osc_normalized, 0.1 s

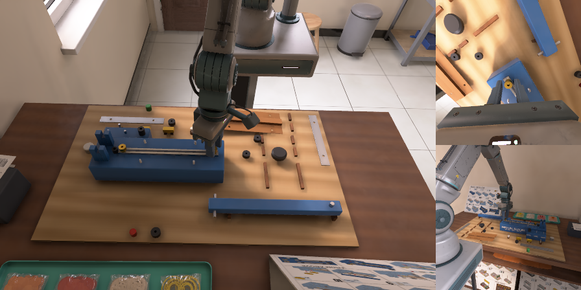R 540 -122 101, 0 0 -100, 88 -48 0, 26. Base. Camera 978 -125 646, -63 2 -77, 0 100 3

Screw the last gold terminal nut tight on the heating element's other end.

[0.000, 0.000, 0.000, -0.001, 0.000, 0.318, 0.53, 0.000, 0.000, 0.000]
